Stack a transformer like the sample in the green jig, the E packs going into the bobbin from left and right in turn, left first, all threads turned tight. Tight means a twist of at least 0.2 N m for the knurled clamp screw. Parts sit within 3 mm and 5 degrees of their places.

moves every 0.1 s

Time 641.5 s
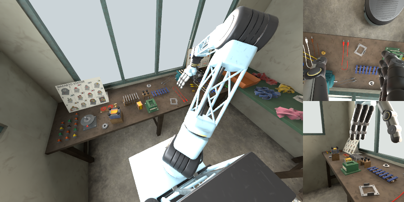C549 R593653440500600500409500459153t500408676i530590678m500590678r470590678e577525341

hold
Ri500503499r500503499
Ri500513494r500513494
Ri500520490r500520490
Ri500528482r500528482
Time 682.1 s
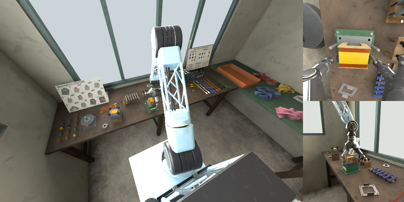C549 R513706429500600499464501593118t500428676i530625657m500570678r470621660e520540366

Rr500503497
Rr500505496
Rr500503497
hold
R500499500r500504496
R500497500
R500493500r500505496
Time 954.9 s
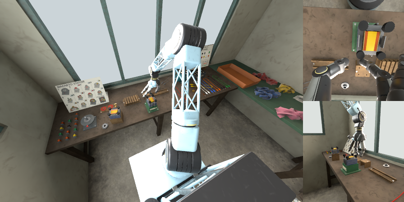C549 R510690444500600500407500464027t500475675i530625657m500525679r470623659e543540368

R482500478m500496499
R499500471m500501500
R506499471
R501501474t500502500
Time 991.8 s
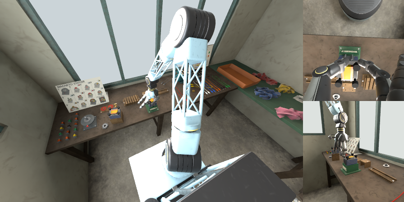C549 R506690409500600500407500464025t500475676i530625657m500523678r470625657e539526352

R500500500
R497500507
R493500520
R493500528
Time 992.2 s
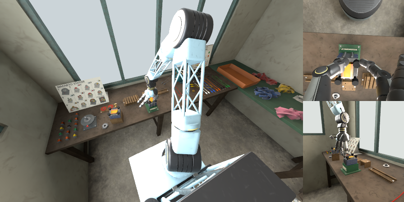C549 R504690414500600500407500463032t500475676i530625657m500530679r470625657e539527354

R498500531
R496501519m500491498
R482501501m500490498
R477500484m500495499
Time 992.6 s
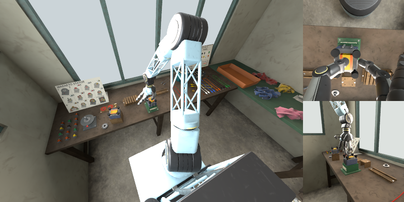C549 R499690419500600499407499464025t500475676i530625657m500522678r470625657e537530358

R491500474m500499500
R504500471m500501500
R503501469m500502501
R504501480t500506499
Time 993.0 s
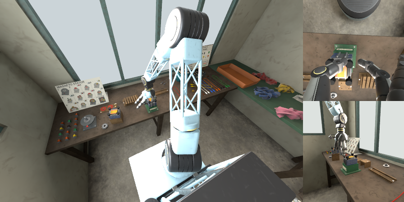C549 R499690408500600500407500464030t500470677i530625657m500523678r470625657e535526353

R519501498t500507499
R524500515
R510500525t500501500
R496500529
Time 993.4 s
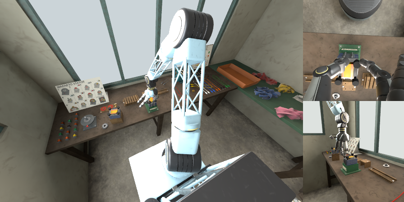C549 R504690414500600500407499463031t500476676i530625657m500530680r470625657e539527354

R497500531m500495499
R496501520t500499500m500490498
R482500501m500489497
R476500484
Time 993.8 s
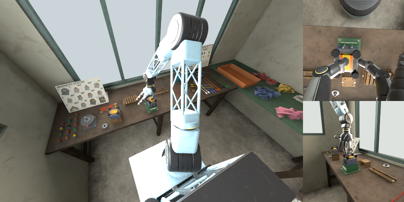C549 R499690418500600499407499464024t500475676i530625657m500522678r470625657e537530358

R490500474m500499500
R504500471m500502501
R503500469
R504501480t500506499
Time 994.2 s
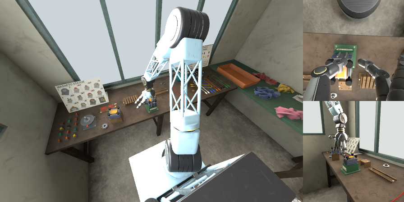C549 R499690408500600500407500464029t500470677i530625657m500522678r470625657e535526353

R519501498t500507499m500501500
R524500516t500504499
R509500526t500501500
R496500529
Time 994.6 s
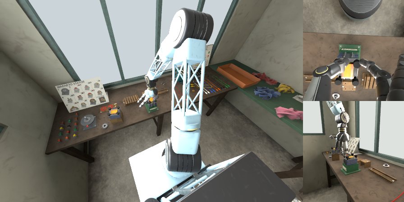C549 R504690414500600500407499463031t500475676i530625657m500530679r470625657e539527355

R497501531t500499500
R496501520m500491498
R482500502m500490498
R476500484
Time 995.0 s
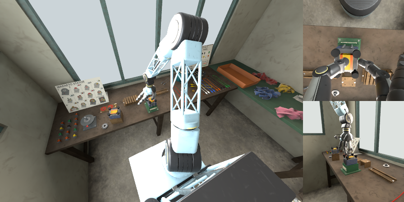C549 R501690419500600499407499464025t500475676i530625657m500523678r470625657e537530358

R491500474m500499500
R504500471m500501500
R503500469m500502500
R504501480t500505499
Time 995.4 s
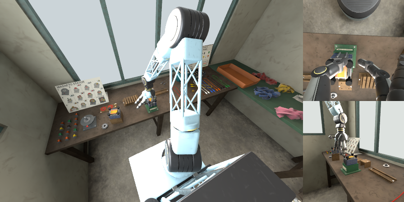C549 R499690408500600500407500464029t500471677i530625657m500523678r470625657e535526353

R518501498t500506498
R523500516t500504499
R509500526t500501500
R496500529
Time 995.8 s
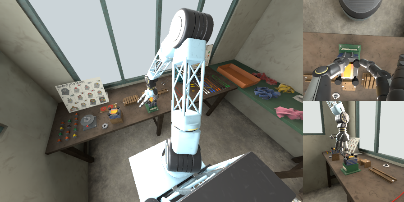C549 R504690414500600500407499463031t500475676i530625657m500529679r470625657e539527354

R498500531t500499500
R496501520m500492499
R482501501m500490498
R476500484m500495499
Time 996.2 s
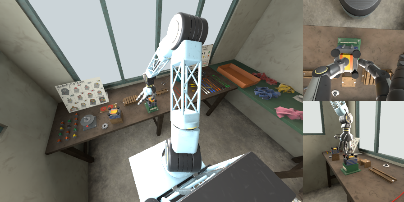C549 R501690419499600499407499464026t500475676i530625657m500523678r470625657e537530358

R491500474m500499500
R504500471m500501500
R503501469t500502500m500502500
R504501480
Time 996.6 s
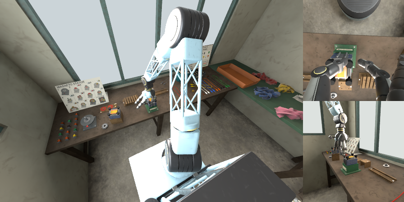C549 R499690408500600500407500464028t500471676i530625657m500523678r470625657e535526353

R519501498t500505499
R524500516
R509500526t500501500
R495500529
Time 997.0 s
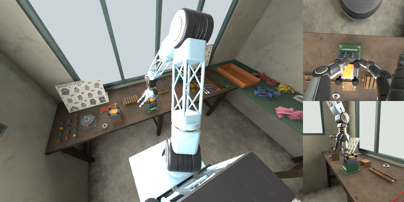C549 R504690414500600499407499463031t500475676i530625657m500529678r470625657e539527355

R497500531
R496502520m500492499
R482501502m500491499
R476500484m500495500
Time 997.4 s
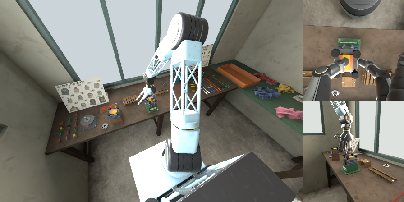C549 R499690419500600499407499464024t500475676i530625657m500522678r470625657e538530358

R491500474m500499500
R504500471m500502500
R503501469
R504502479
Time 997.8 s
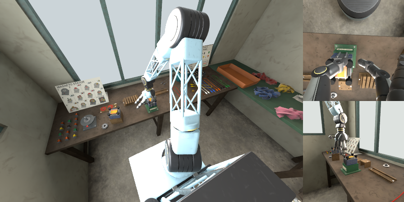C549 R499690408500600500407500464029t500471677i530625657m500523678r470625657e535526353

R519502498t500505499
R526500509
R516500506t500501499
R503500501
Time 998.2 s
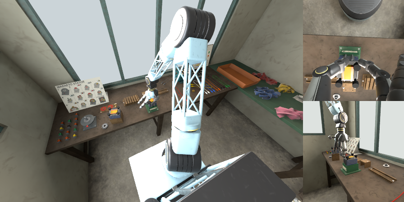C549 R506690409500600500407500464025t500475676i530625657m500523678r470625657e539526352

hold
Rt500499500
hold
R498499502
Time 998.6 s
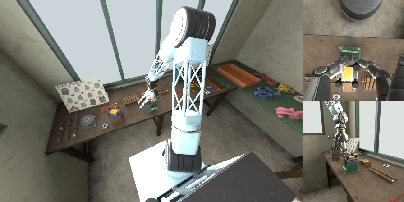C549 R506690409500600500407500464026t500475675i530625657m500523678r470625657e539526352

R495499513
R492500525
R495501529
R498502530m500495500
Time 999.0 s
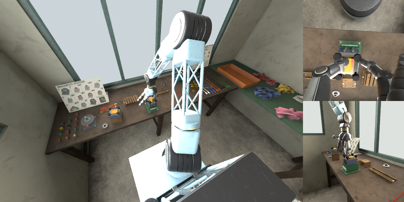C549 R504690418500600500407499463032t500475675i530625657m500529679r470625657e540529356

R490503511m500492499
R477500492m500493499
R482499478m500498500
R499500471m500501500
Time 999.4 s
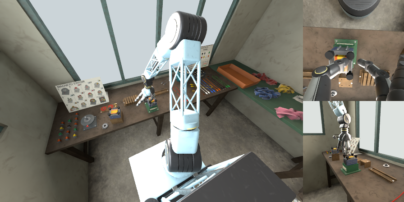C549 R498690415500600500407500464026t500473676i530625657m500522678r470625657e536529356

R506500471
R502502472t500503500
R510502489t500504500
R524501507t500504500
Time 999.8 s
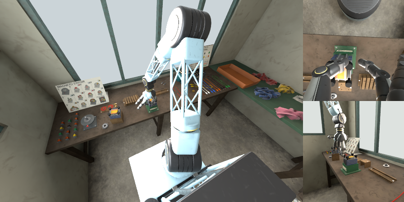C549 R503690408500600500407500464026t500474676i530625657m500523678r470625657e536525352

R519500521t500502500
R501500528t500501500
R494500529t500499500
R498501531t500498500m500497500
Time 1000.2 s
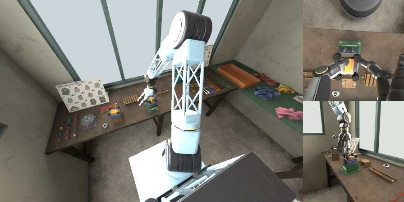C549 R504690418500600500407499463031t500475676i530625657m500529679r470625657e540528356

R495503514m500494499
R485500497501498500500m500494499
R488499484501486500500m500498499
R501500479501472500500m500500499
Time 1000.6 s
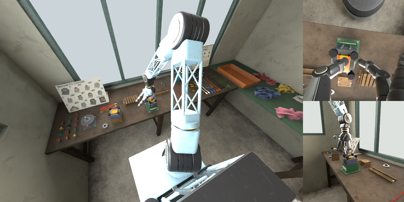C549 R501690416500600500413500452027t500474676i530625657m500523678r470625657e539529357

R507503485500460500500m500501500
R502505493500454500500
R499504499500452500500
R500502500500452500500
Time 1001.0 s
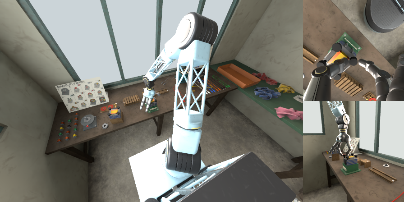C549 R502692413500600500462500408028t500473676i530625657m500525678r470625657e547531358

R501500500500452500500
R500500500500456500500t500502500m500498500
R500500501500472500500t500505500m500495500
R500500500m500495500
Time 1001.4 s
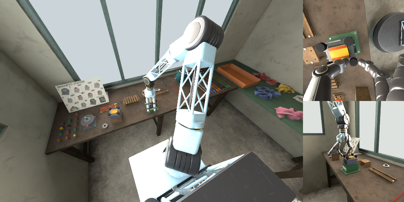C549 R502692414500600500513500401023t500476676i530625657m500522678r470625657e555534361

Rt500505500m500495500
Rt500504499m500494498r500499500
Rt500512495i500496504m500480492r500496503
R499500500500500500500t500520491i500493506m500468485r500493506
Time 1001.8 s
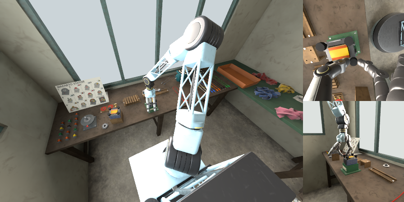C549 R502692414500600500512500401020t500478676i530624657m500521678r470623658e555534361

Rt500523489i500493506m500465482r500492506
Rt500523490i500492506m500465482r500492506
R500499500500502500500i500492506r500492506
R500499500500514500500i500492506r500492505
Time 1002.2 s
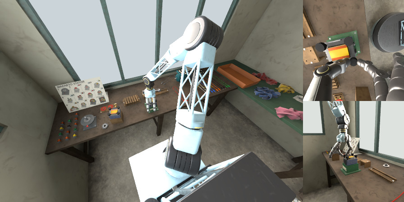C549 R502692414500600500509500400018t500479675i530614666m500520678r470613666e555534361

R500499500500527500500i500492505r500492505
R500499500500534500500i500492505r500492505
R500499500500536500500i500493505r500492505
R500499500500536500500i500492504r500492505
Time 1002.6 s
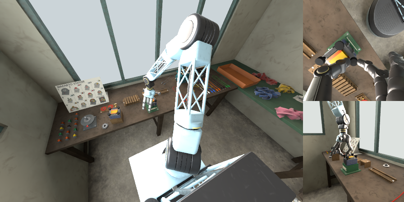C549 R502692413500600500461500408018t500479675i530606672m500520678r470603672e549532359

R499499500500535500500i500495503r500491504
R499499500501535500500i500500499r500493503
R500499500501535500500i500498501r500495502
R500499500500535500500
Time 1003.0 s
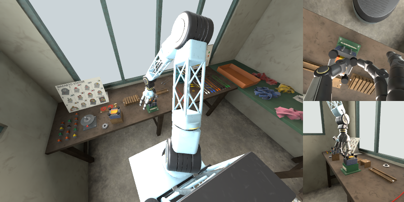C549 R502692413500600500421500439018t500479675i530601674m500520678r470596676e542529357

R500499501500535500500i500495502
R500499501500535500500
R500499501500535500500
R500499501500535500500i500497501
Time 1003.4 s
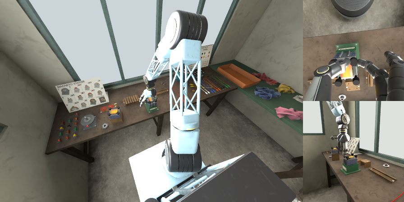C549 R501692413499600500401499485018t500479675i530597675m500520678r470595676e535528356

R500499501500536499500
R500499501500536499500
R500499501500533500500t500517493m500473488
R500499501501521500500t500506498i500501500m500490497
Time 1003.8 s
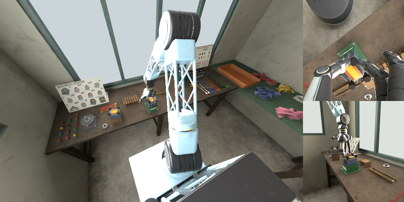C549 R501692413499600500406499533018t500479675i530595676m500520678r470595676e529527354

Rt500499500m500500501
Rm500501500
hold
Rt500500499m500501499
Rt500498499m500502499
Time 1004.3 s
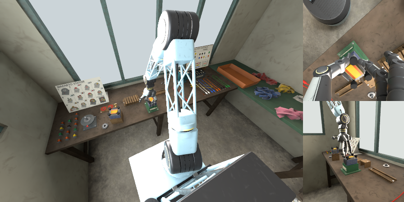C549 R501692414500600501406500535023t500476675i530596676m500523678r470595676e527527353

hold
hold
Rt500499500i500503498r500504498
Ri500516491r500515492
Rt500499501i500520488m500501501r500520489
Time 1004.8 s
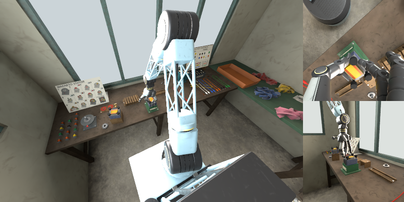C549 R501692414500600501406500535026t500475675i530604672m500524677r470603672e527527353

R500500500500496500500r500520488
R500500500500477500500t500499501i500514489r500516489
R501500500500457500500i500510492r500510492
R501500500500446500500i500508494r500506494
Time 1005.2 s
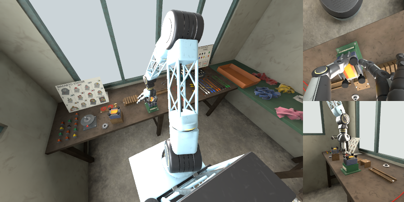C549 R502692414500600500400500504028t500474676i530620661m500525678r470621660e532527354

R500500500500444500500
R499500500500445500500i500502499r500502498
R500499500500447500500
R500500500500447500500
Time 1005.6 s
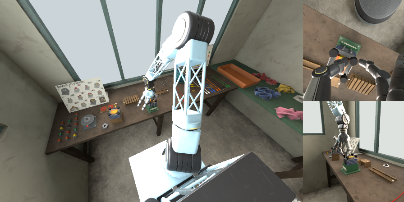C549 R501692414500600500435500424028t500473676i530623658m500525678r470624657e542530357

R500500500500447500500i500501499
R500500500500448500500i500502498
R500500500500449500500t500501500i500502498m500499500
R500500500500463500500t500504500m500496500
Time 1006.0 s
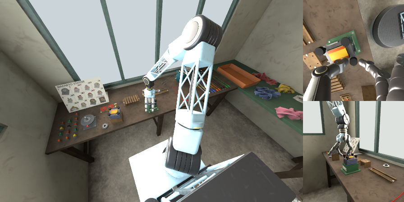C549 R501692414500600500497500400028t500474676i530623659m500525678r470624657e553533360

R500500500500483500500t500505500m500494500
Rt500505500
Rt500502500m500499500
Rt500509497i500500499m500486495r500497503
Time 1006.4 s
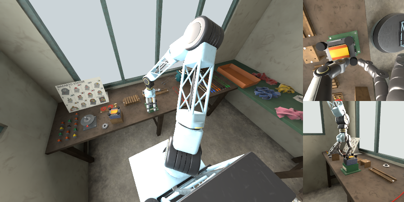C549 R502692414500600500513500401022t500477676i530622659m500522679r470624657e556534361

Rt500517493i500497503m500473488r500493506
Rt500524489i500493505m500464481r500493506
Ri500493506m500465482r500492506
Rt500523490i500492506r500492506
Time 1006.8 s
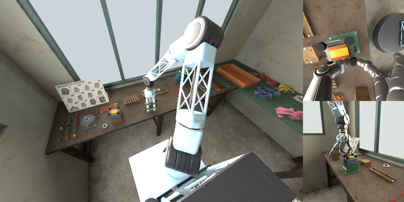C549 R502692414500600500512500401018t500479675i530615665m500520678r470616664e556534361

Ri500492505r500492506
Ri500492505r500492505
Ri500494504r500492505
R499498500i500492504r500492505
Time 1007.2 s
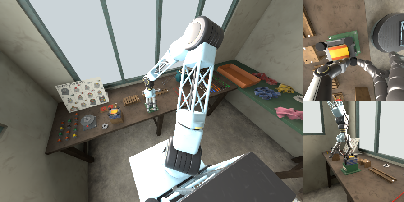C549 R502692414500600500512500401018t500479675i530606671m500520678r470607670e556534361

Rr500492505
Ri500496502r500492504
Ri500495502r500495502
R500498500500503500500i500495502r500497501
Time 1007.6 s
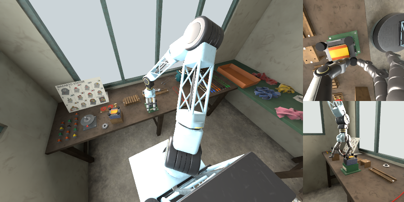C549 R501692413500600500512500401018t500479675i530599674m500520678r470598675e556534361

R500498500500516500500r500496501
R500498500500528500500
R499498500500534500500
R499498500500536500500
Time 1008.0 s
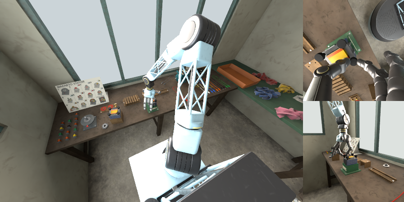C549 R501692413500600500473500404018t500479675i530596676m500520678r470594676e551533360

R500498500500536500500
R500498500501536500500
R499498500501536500500
R499498500500536500500
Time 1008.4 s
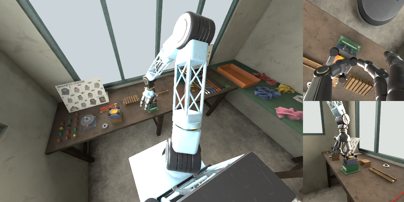C549 R501692413500600500433500425018t500478675i530596676m500520678r470594676e544530358

R500498500500536500500
R500498500500536500500
R499498501501535500500
R499498503501535500500
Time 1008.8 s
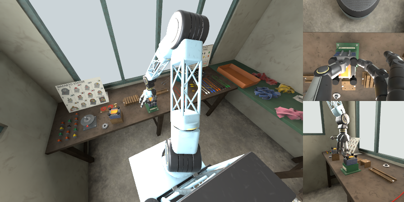C549 R501692413500600500405500468018t500479675i530596676m500520678r470594676e537528356

R500499501500536500500
R500499501500536500500
R500499501500536500500
R500499503500533500500t500516493m500474489
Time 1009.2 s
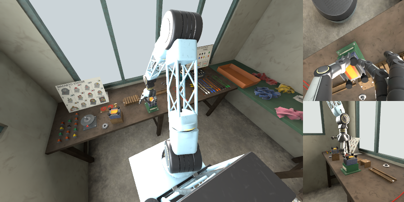C549 R501692413499600500403500524018t500479675i530596676m500519678r470594676e530527354

R500499501500520500500t500505499m500492498
Rt500499500m500500501
Rm500501500
Rt500500499
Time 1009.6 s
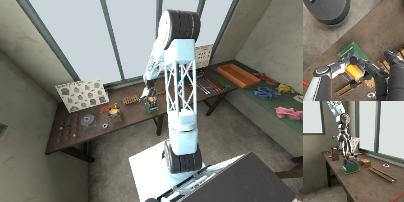C549 R501691414499600500406499535023t500476676i530596676m500522679r470594676e528527353

Rt500500499m500500499
Rt500498499i500504498m500502499r500504498
Rm500503499
Rt500498500
Ri500505498m500501500r500505498
Ri500513493r500515492
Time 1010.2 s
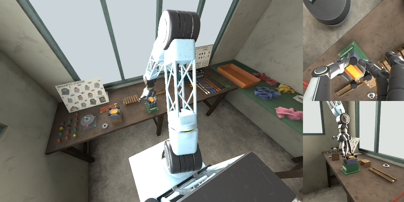C549 R501691413500600500406500535027t500474675i530599674m500524677r470598674e528527353

Ri500519488r500519489
R500500500500495500500i500516489r500516490
R500500500500475500500i500513490r500513491
R501500500500455500500i500508493r500509493
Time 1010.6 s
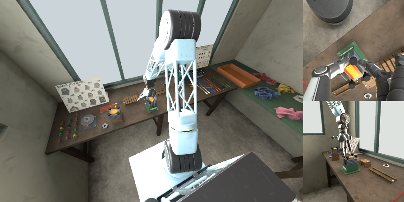C549 R501691413500600500402500521027t500474675i530618662m500524678r470618663e530527354

R501500500500446500500i500506495r500506495
R500500500500445500500
R499500500500445500500r500502498
R500500500500446500500r500503497
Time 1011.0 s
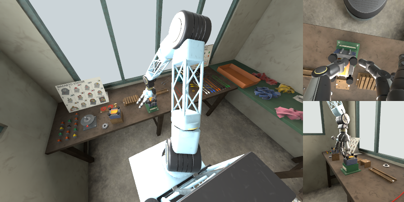C549 R501691413500600500417500444027t500474675i530624657m500524678r470622659e540529357

R500500500500447500500
R500500500500447500500
R500500501500448501500r500504496
R500501500500450501500r500503497
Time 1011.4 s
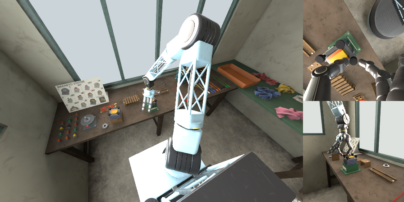C549 R501691414500600500481500402027t500474675i530624657m500524678r470622659e552532360

R500500500500465500500t500503500m500497500
R500500499500484500500t500504500m500496500
Rr500503497
Rt500499500m500496500
